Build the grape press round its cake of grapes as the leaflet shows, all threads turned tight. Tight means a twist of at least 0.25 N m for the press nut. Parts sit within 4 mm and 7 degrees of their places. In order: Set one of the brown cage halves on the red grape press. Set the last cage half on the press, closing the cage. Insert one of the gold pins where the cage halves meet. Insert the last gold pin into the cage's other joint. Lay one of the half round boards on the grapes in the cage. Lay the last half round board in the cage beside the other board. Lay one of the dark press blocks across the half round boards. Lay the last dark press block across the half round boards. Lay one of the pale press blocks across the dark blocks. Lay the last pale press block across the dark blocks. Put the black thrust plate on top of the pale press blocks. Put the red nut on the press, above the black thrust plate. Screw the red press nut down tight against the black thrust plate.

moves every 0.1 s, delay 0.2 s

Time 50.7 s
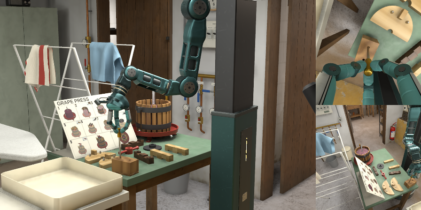C510 R460612706502600502570497572008t500487650i511506650m489506650e533569736

R500498500i476486482
R499495500
R499487500
R499478500
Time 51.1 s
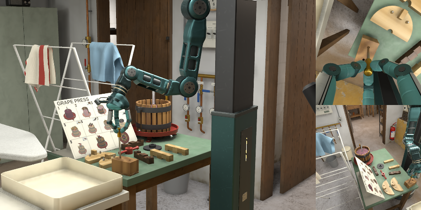C510 R460611706502600501570497572008t500487650i511506650m489506650e533569736

R500468500
R500460500500501500500
R500460509500503500500
R502468524500506500500
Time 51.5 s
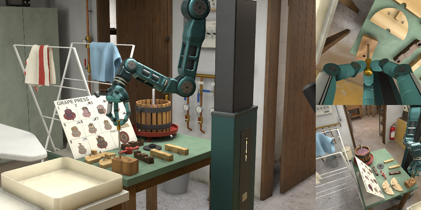C510 R460602706502600501570498572008t500487650i511506650m489506650e530569735

R504477539500510500500
R506484548500513500500
R506487553500514500500
R507488555500515500500
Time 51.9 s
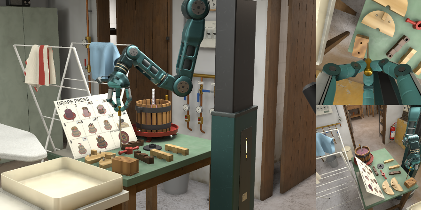C510 R461589717501600501577498564008t500487650i511506650m489506650e527568736

R507489557501515500500
R507489559501516500500
R506489560501516500500
R506488561501516500500
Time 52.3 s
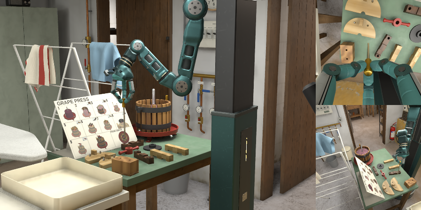C510 R464585740501600500588499547008t500487650i511506650m489506650e529569740

R507488562502516500500
R507487562502517500500
R507488562501517501500
R506487562501516501500
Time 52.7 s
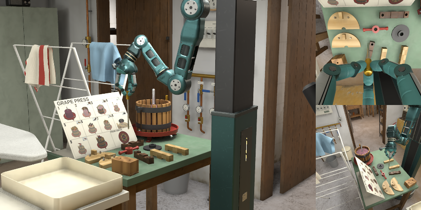C510 R466580765501600501597499525008t500487650i511506650m489506650e526568746

R507487562501516501500
R507485561501516500500
R507484561501516500500
R507483561501515500500
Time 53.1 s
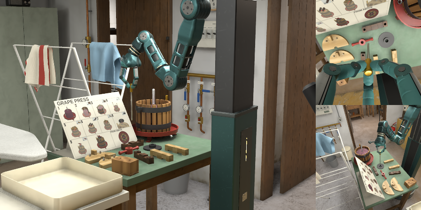C510 R469575790499600501600501502008t500487650i511506650m489506650e521565757

R508482561501515500500
R508481560500515500500
R508481558500514500500
R508484555500513500500
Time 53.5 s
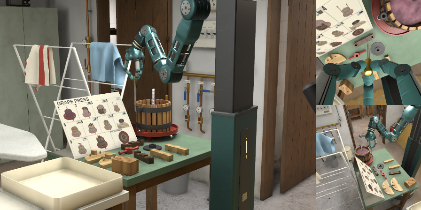C510 R472568815500600501598500481008t500487650i511506650m489506650e517559772

R507490546500511500500
R505497535501508500500
R503504521501505500500
R501507508
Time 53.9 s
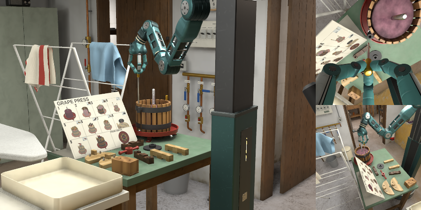C510 R475562836500600499593500464008t500487650i511506650m489506650e515550786

R499506501i476485481
Ri476485481
Ri476485481
Ri476485481
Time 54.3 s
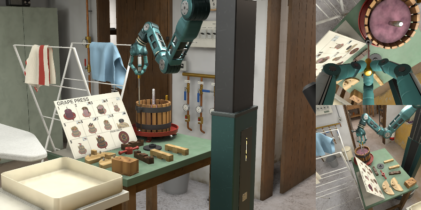C510 R476565840500600500592500461008t500487650i511506650m489506650e516549788

Ri476485481
R500501499i476485481
R498502499501500499500i476485481
R497504499i476485481
R497505499501500499500i477485481
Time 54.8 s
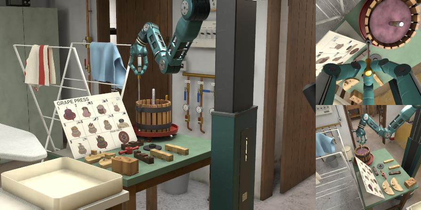C510 R476565839500600500592500461008t500487650i511506650m489506650e516549788

R499505499i477485481
R500505500i477485481
R500506500i477485481
R500506500i477485482
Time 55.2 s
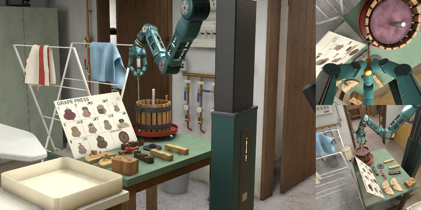C510 R475567839501600502592500461008t500487650i511506650m489506650e516550786

R500505500i477485482
R501505500i477485481
R501506500i477485481
R500506500i477485481
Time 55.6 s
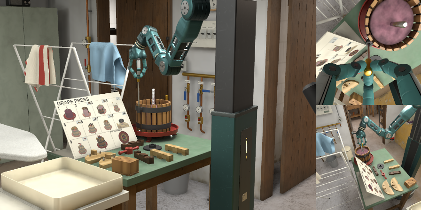C510 R475569839501600502592500461008t500487650i511506650m489506650e516551785

R500506500i477485482m523486482
R500505500i477485482
R500504500i477484481
R500501500i477484481m523486482
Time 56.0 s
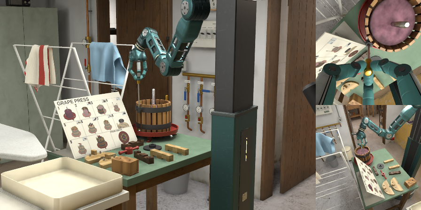C510 R475572839501600501592500461008t500487650i511506650m489506650e517552784

Ri477484481m523486482
Ri477484481m523486482
R500500500i477484481m523486482
R500505500i477484481m523486482
R500512500i477484481m523486482
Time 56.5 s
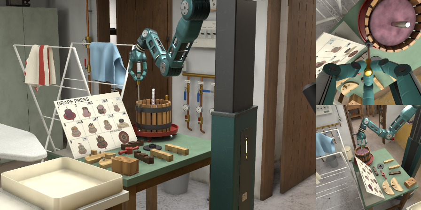C510 R475573839501600502592500461008t500487650i511506650m489506650e517552784

R501524500i477484481m523486482
R501534500i477484481m523486482
R501541500i477484481m523486482
R501542500i477484481m523486482
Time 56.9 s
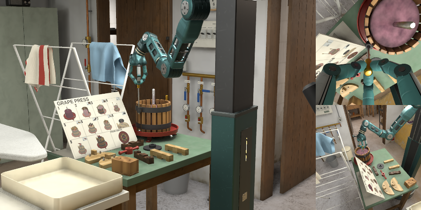C510 R475580839501600501592499461008t500487650i511506650m489506650e518554782

R501536500500500500500i477484481m523486482
R501528500i477484481m523486482
R500520500i477484481m523486482
R501516499i477484481m523486482
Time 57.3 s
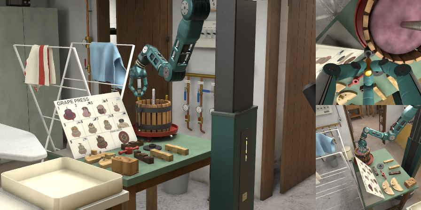C510 R475595840501600501592499461008t500487650i511506650m489506650e521558777

R501512500i477484481m523486482
R502510501500500501500i477484481m523486482
R504508502499500502500i477484481m523486482
R505505504498500503500i477484481m523486482
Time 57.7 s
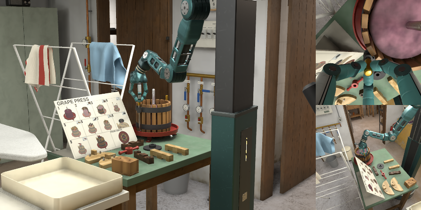C510 R476602840501600501592499461008t500487650i511506650m489506650e522559776

R504502504i477484482m523486482
R502501503499500501500i477484482m523486482
R500500500500500500500i477484481m523486482
R498500498502500498500t500516491i480486485m520487485
